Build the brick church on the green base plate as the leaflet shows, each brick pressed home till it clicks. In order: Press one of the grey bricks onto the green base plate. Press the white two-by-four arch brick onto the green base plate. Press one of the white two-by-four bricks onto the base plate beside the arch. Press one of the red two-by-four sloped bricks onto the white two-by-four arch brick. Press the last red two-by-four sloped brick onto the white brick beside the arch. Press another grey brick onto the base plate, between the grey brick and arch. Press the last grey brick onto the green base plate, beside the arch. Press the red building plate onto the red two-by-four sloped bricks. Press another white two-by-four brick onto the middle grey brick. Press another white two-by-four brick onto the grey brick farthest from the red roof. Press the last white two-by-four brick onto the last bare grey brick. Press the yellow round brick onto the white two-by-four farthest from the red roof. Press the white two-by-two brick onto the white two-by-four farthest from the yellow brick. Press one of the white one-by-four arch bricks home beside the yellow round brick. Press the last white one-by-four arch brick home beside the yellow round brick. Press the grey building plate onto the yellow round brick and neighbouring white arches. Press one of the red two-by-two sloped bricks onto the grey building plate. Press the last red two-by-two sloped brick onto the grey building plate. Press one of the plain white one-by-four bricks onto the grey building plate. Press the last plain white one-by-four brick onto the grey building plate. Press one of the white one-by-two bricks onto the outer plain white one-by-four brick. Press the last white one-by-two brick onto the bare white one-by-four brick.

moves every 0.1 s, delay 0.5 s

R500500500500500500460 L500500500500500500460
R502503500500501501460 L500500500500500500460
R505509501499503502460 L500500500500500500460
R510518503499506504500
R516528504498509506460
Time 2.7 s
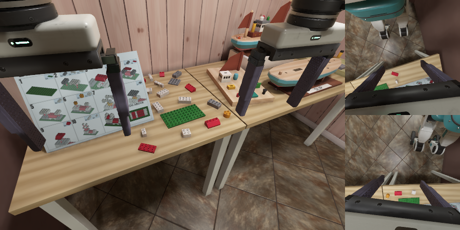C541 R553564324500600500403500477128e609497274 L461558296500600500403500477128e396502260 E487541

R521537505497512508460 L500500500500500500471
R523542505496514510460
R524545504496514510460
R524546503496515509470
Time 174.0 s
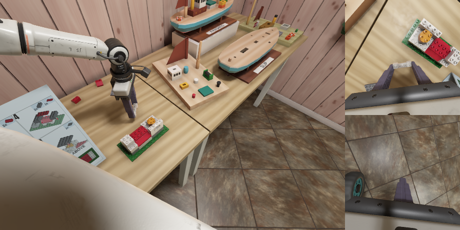C552 R595750187532594506585474454000e554614180 L457635360501600500498500400062e402537319 E525552

L514498487499519500500e507495503
L514502487500519500500
L514505488500518500500
L512507488499516500500
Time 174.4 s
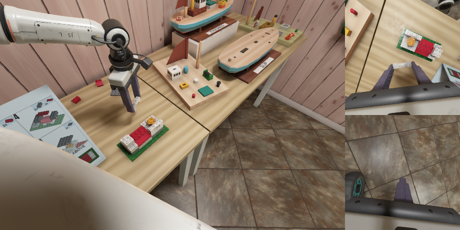C552 R595750187532594506585474454000e554614180 L462622354500600500471500404062e400532318 E525552

L510507490499514500500
L507506493500510499500
L505504495500506499500
hold
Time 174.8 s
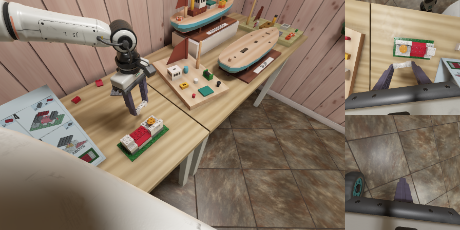C552 R595750187532594506585474454000e554614180 L468622348500600500445500417062e403531319 E525552

hold
L500500500500500500500
hold
L500501501
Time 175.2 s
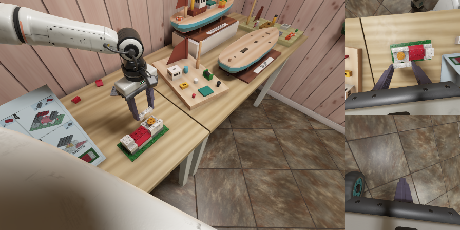C552 R595750187532594506585474454000e554614180 L472625345500600499432500427062e405532321 E525552

L500506502
L500512503
L500515502
L501514501
L501509499
L501503499
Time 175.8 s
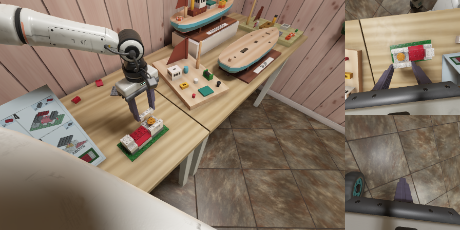C552 R594750187532594506585474454000e554614180 L472626345500600499432500427062e406532321 E525552

L500501499
L500502500
L500505500500500501500
L500508500
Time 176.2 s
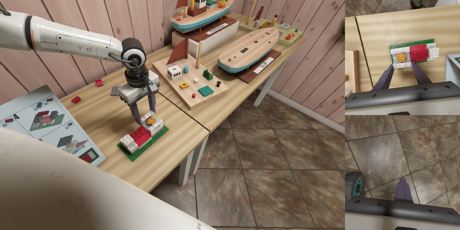C552 R594750187532594506585474454000e554614180 L472631346500600499432500427062e407534322 E525552

L500510500
L499512500
L498513500
L498512500
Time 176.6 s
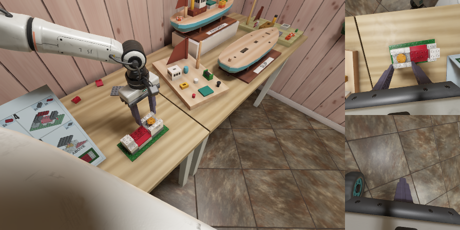C552 R595750187532594506585474454000e554614180 L472632346500600499431499427062e408535322 E525552

L498508499
L498504499500500500500
L499503499
hold
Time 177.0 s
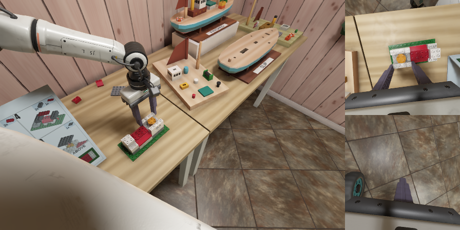C552 R594750187532594506585474454000e554614181 L473633346500600499431499427062e408536323 E525552

hold
L499503500500500500510
hold
hold
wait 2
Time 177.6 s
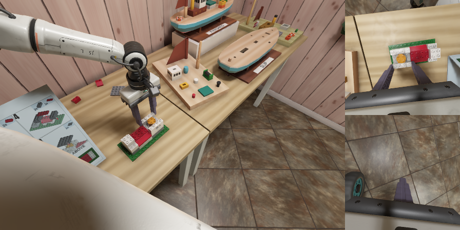C552 R594750187532594506585474454000e554614180 L472633346500600500431500427062e408535322 E525552

L500500500
hold
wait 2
L500494500
L499488500e498492499
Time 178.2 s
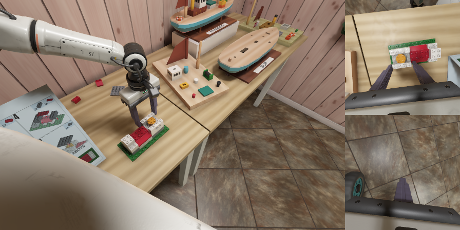C552 R594750187532594506585474454000e554614180 L472634345500600499431499427072e408536322 E525552

L497478503500502500500
L494473509501504500508
L484482522503509500500
L473496534504514501500
L469504539504516501500
L469506540504517501500
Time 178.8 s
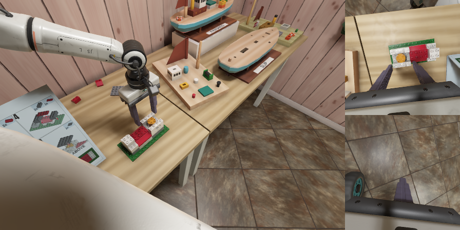C552 R594750187532594506585474454000e554614180 L472630346500600500431499428072e406533321 E525552

L469505540505517501500
L469504540505517502500e497501498
L469504540505517502500
L470506540505517502500
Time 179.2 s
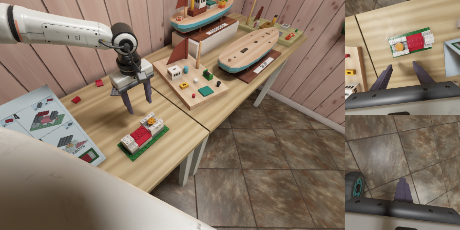C552 R595750187532594506585474454000e554614180 L463624357500600504420502440080e401533318 E525552

L469512539505516503500
L471515538505516503500
L475516533505514503500
L480516527504511503500
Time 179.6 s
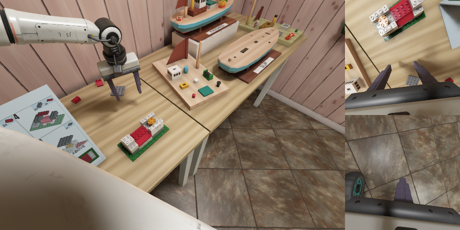C552 R595750187532594506585474454000e554614180 L449626375500599511407504463080e399534317 E525552

L486512520503508502500
L492507512502505501500
L496503505
L499501501
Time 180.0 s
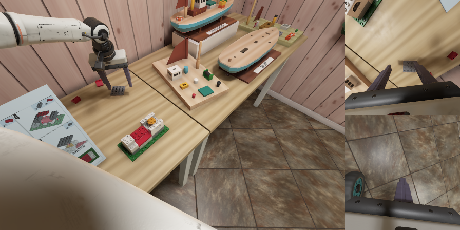C552 R595750187532594506585474454000e554614180 L436631392500599517401502487080e402539319 E525552

hold
hold
hold
L500504500
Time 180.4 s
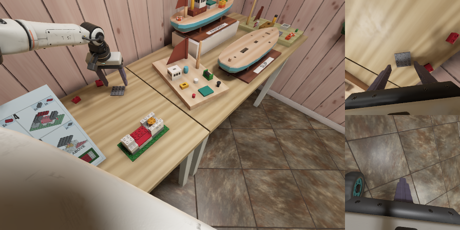C552 R595750187532594506585474454000e554614180 L430636399499598520400500497080e405542321 E525552

L500509499
L499515499
L499519499
L500516499
L500509500500500500460
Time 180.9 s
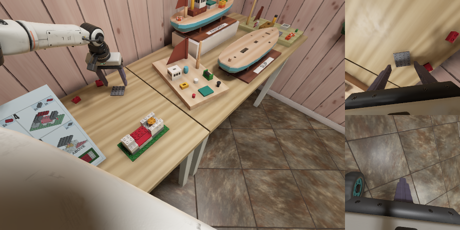C552 R594750187532594506585474454000e554614180 L430636400499598521400500497080e405542321 E525552

L500505500500500500460
L500502500500500500460
L500501500
L500500500500500500460
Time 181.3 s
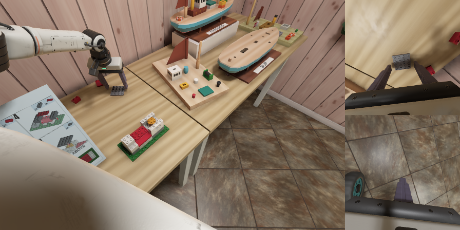C552 R594750187532594506585474454000e554614180 L430642399499598521400500497080e406545321 E525552

L500500500500500500460
L500500500500500500490
L500500500500500500490
L500500500500500500490
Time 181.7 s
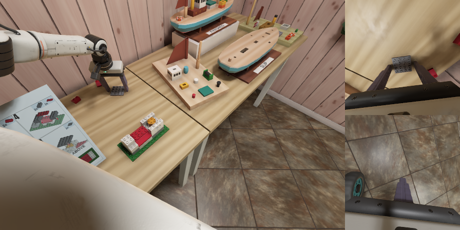C552 R594750187532594506585474454000e554614180 L430645399499598521400500497079e407546321 E525552

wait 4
L500494500
L501486500
L503474497500502500500e491483496
L507467491500504500500
L518472477499508500500
L528483465498513500500
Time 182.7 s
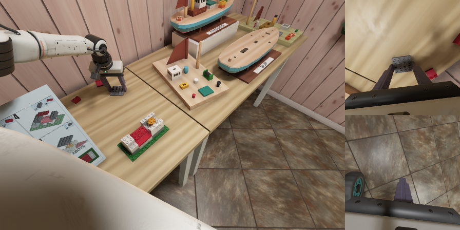C552 R594750187532594506585474454000e554614180 L430645399499598520400500497063e407546321 E525552

L534489460499515500500
L536491459499516500500
L535491458499516500500
L535490458499516500500e495493496
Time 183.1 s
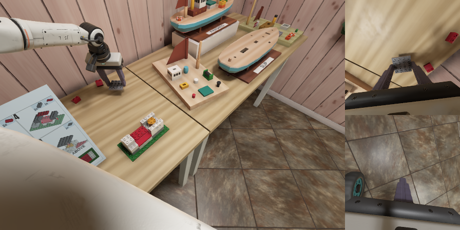C552 R594750187532594506585474454000e554614180 L434632394501598521400500504063e400538318 E525552

L535489459499516500500e498492498
L535491459499516500500e501495500
L535496458499516499500e504497502
L535500459499516499500
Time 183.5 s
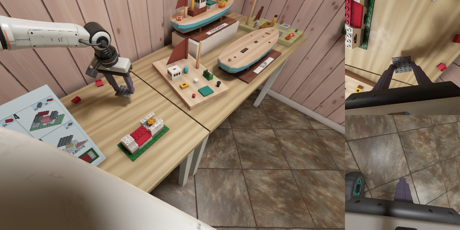C552 R594750187532594506585474454000e554614180 L449627376505598520404499528063e394536314 E525552

L532504462500515500500
L528506468500513500500
L520505477500509499500
L512503486500505499500
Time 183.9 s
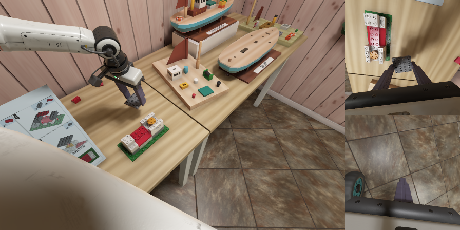C552 R594750187532594506585474454000e554614180 L463623360509598518412499548063e394533314 E525552

L505502493
hold
hold
L500500500500501500500
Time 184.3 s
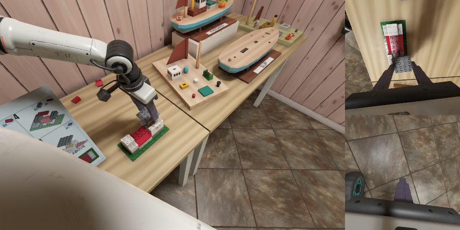C552 R594750187532594506585474454000e554614180 L477625343513598516425499566063e399533317 E525552

hold
L500500500500500500500
hold
L500504500
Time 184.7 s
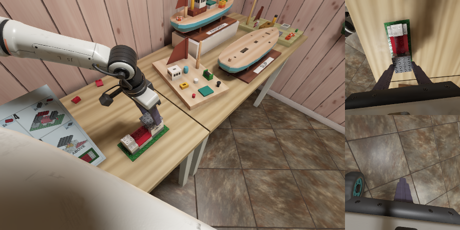C552 R594750187532594506585474454000e554614180 L478626341514598515426500568063e400534318 E525552

L500508500
L500508501
L500506501500500500510
L500502500
L500501500
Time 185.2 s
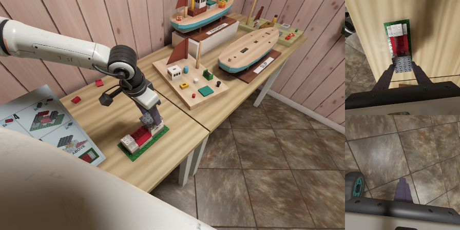C552 R594750187532594506585474454000e554614180 L479626341514598515427500568063e400534318 E525552

L500500500
hold
L500500500
hold
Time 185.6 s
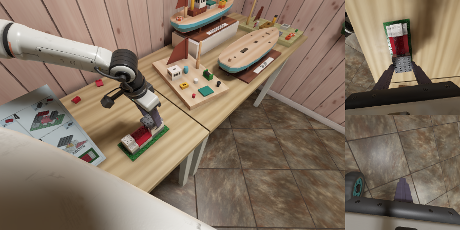C552 R594750187532594506585474454000e554614180 L479628342514598515427500568063e401535318 E525552

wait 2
L500495500
L500491500
L499492500498500502500
L499495499495500504500
L500498500494500505500
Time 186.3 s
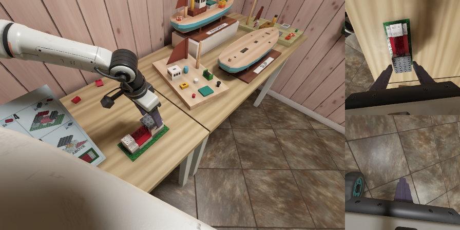C552 R594750187532594506585474454000e554614180 L479628341514598515427500568073e400535318 E525552

L500500499494500505500e515494508
L499500499494500506500
L499500499495500505500
L499500499496500504500
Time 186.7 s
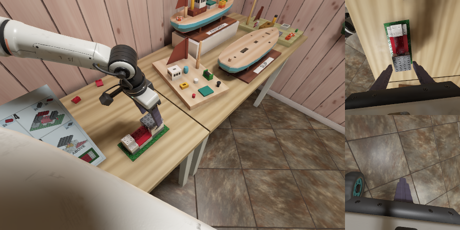C552 R595750187532594506585474454000e554614180 L478625341512598513427500568073e402533319 E525552

L500500499497500503500
hold
L500500500499500500500
hold
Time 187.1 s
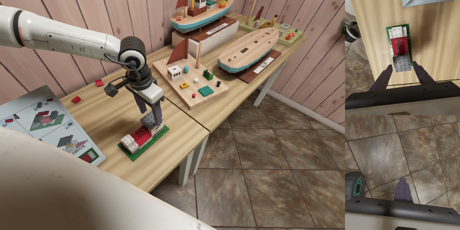C552 R594750187532594506585474454000e554614180 L478625341504600504427500568073e408531322 E525552

L500500500500500500463
hold
hold
hold
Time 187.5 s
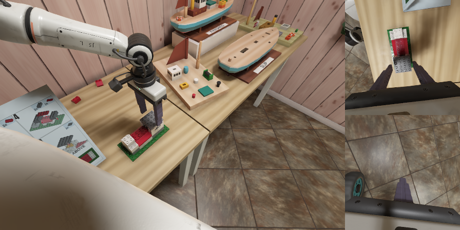C552 R594750187532594506585474454000e554614180 L478625341500600500427500568073e410531323 E525552

hold
hold
hold
hold
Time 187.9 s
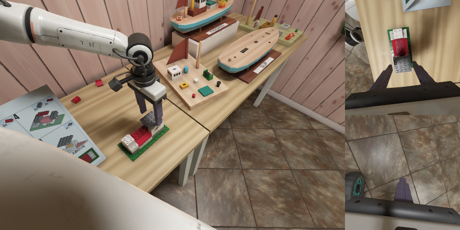C552 R594750187532594506585474454000e554614180 L478625341500600500427500568073e410531323 E525552

L500502500
L500506500
L500510500
L500511500
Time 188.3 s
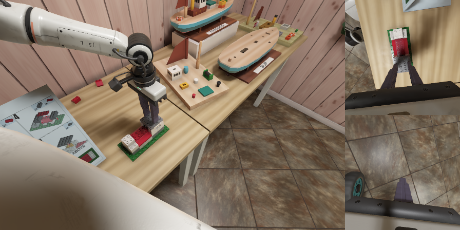C552 R595750187532594506585474454000e554614180 L478625341500600500427500568036e410531323 E525552

L499514500
L499517500
L499517500
hold
L498514500
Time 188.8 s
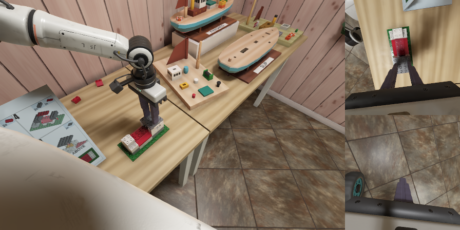C552 R595750187532594506585474454000e554614180 L478627341500600500427500568036e410532323 E525552

L498507500
L498504500
L499503500
hold
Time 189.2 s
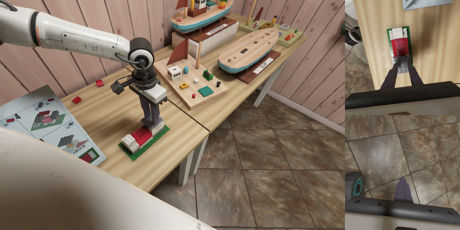C552 R595751188532594506585474454000e554614181 L479628342500600500427500568036e411533324 E525552

hold
L499501500
L498498500500500500512
L498493500
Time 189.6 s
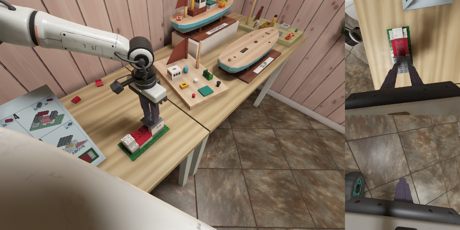C552 R594750187532594506585474454000e554614180 L478627341500600500427500568036e410533323 E525552

L498488501500499500500
L490486505500494500500
L480487509500489501500
L472493512500485501500e481496490
L468500514501483501500
L468504515501482501500
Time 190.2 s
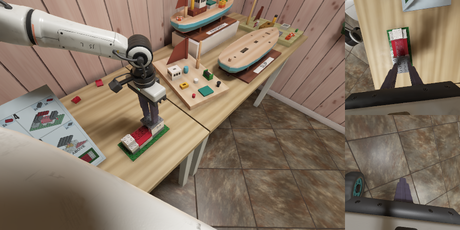C552 R594750187532594506585474454000e554614180 L478624341500600500426500568048e409532322 E525552

L467506515501482501500
L467506515501482501500
L467504515501483501500
L467503515501483501500
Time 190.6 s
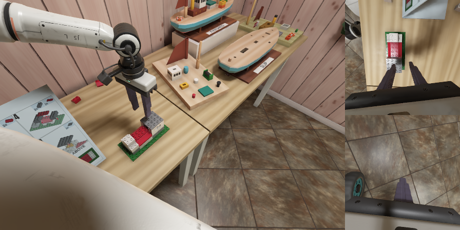C552 R594750187532594506585474454000e554614180 L466621346499600501414499550048e401531318 E525552

L467503515501482501500
L467503515501482501500
L467502515502482501500e490500491
L467502515502482501500
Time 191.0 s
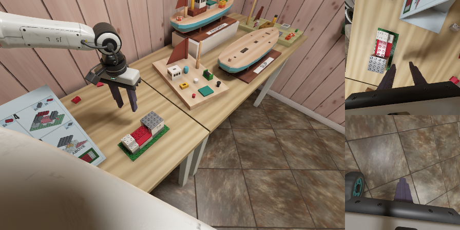C552 R595750187532594506585474454000e554614180 L451623353498600501403497525048e393533313 E525552

L468501515501483500500
L467502515501483500500
L467503515502482501500
L468504515502482501500
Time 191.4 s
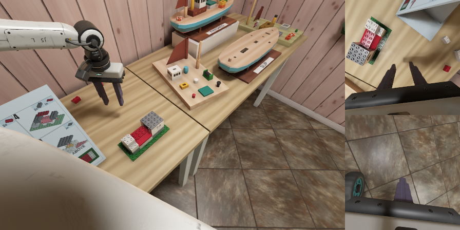C552 R595750187532594506585474454000e554614180 L436625359496600502400496497048e388534308 E525552

L467505515502483501500
L467506515502483501500
L467507515502482501500
L468508515502482500500
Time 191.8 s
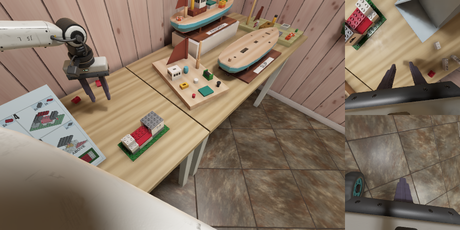C552 R595750187532594506585474454000e554614180 L423625365495600503404496473048e385535306 E525552

L468510515502483500500
L467511516502483501500e507501507
L468511515502483501500e508501508
L471510514502484500500
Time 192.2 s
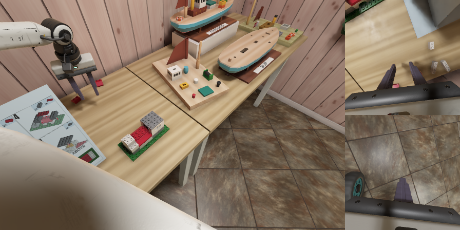C552 R595750187532594506585474454000e554614180 L407628373493600504417496444048e384537305 E525552

L474510511502486500500
L482507508502491501500
L489504505501495501500
L496501503501497500500
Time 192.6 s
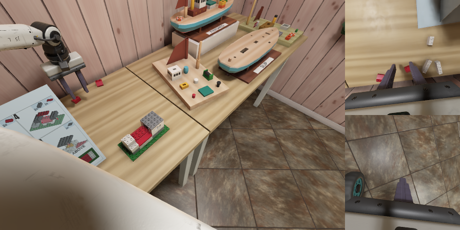C552 R594750187532594506585474454000e554614180 L392633380492600504435498424048e387538308 E525552

hold
L500500500
hold
hold
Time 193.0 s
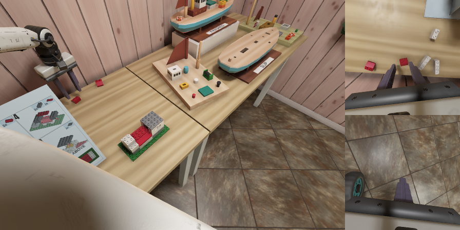C552 R595750187532594506585474454000e554614180 L384636384491599505447500415048e390541310 E525552

L498503498500499500500
L496507497
L496512498500498500500
L497516499
L499514499
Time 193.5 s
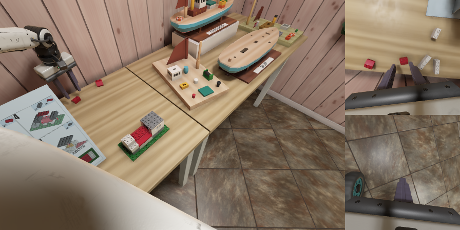C552 R595750187532594506585474454000e554614180 L384636384491599506448500414048e390541310 E525552

L500509499500500500460
L500504500500500500460
L500502501500500500460
hold
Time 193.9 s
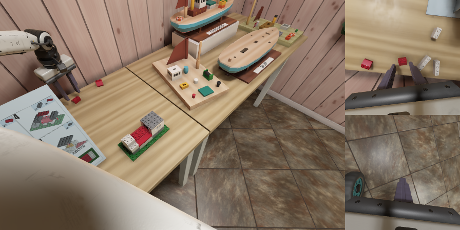C552 R595750187532594506585474454000e554614180 L382640383491599505450500413048e390543311 E525552

L500500500500500500460
hold
hold
hold
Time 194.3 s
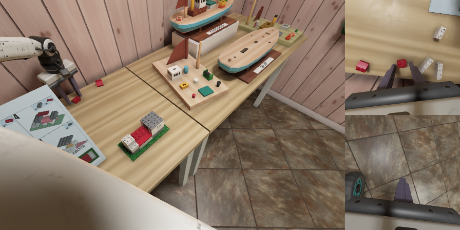C552 R594750187532594506585474454000e554614180 L382644382491599505450500413048e391544311 E525552

hold
L500494500
L500486500
L503475498500498500500
L507468496500494499500
L513474494500489499500
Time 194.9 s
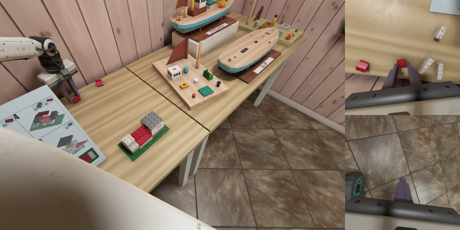C552 R594750187532594506585474454000e554614180 L382644383491599505450500413030e391544311 E525552

L519485491500484499500
L521493490500482498500
L522497490500482498500
L522499490500482498500
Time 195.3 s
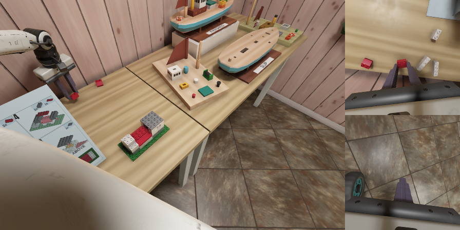C552 R594750187532594506585474454000e554614180 L383633382491599505454501411030e387540308 E525552

L522499490501481498500
L522498490501481498500
L522498490500482498500
L522498490500482498500
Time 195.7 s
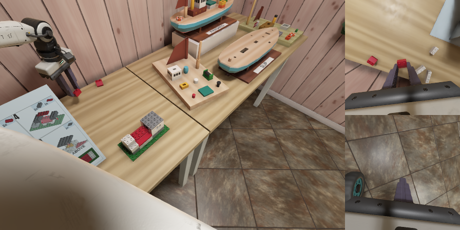C552 R595750187532594506585474454000e554614180 L392629378492600504479502402030e384538305 E525552

L522497490500481498500
L522497490500481498500
L522497490500482498500
L522497490499482498500
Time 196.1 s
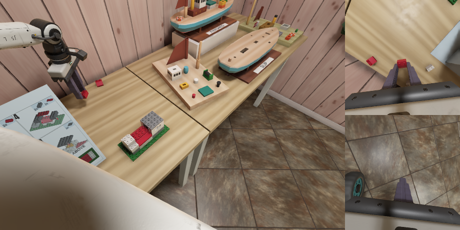C552 R594750187532594506585474454000e554614180 L402628373494600503507503400030e383538304 E525552

L522497490499481498500
L522497490500482499500
L522496490500482499500
L522496490499481498500
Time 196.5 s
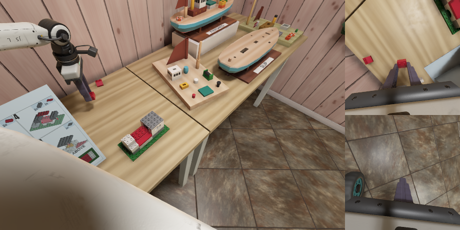C552 R594750187532594506585474454000e554614180 L411627369495600502532503405030e383537304 E525552

L522496490499481499500
L522496490499482499500
L522495490499482499500e504495504
L521496490499482499500e504495504
